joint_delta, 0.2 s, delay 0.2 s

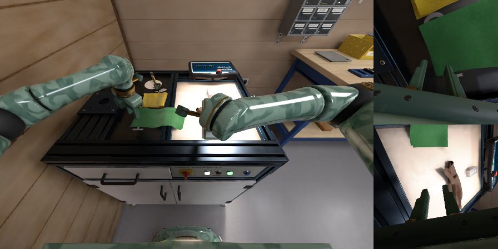R joints 95 27 -90 130 88 -123 52, 469 -68 1001, 66 1 -75, 75 0 66, 27. L joints 88 39 -78 91 112 -119 56, 560 235 947, 11 12 -99, -56 -81 -17, 34. Torso joints 295. Base. Head 0 49. Camera 162 0 1327, 66 0 -75, 0 -100 0

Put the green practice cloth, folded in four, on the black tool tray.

R502550507551494490501500 L496487500430522537584503 B500500500 E500500
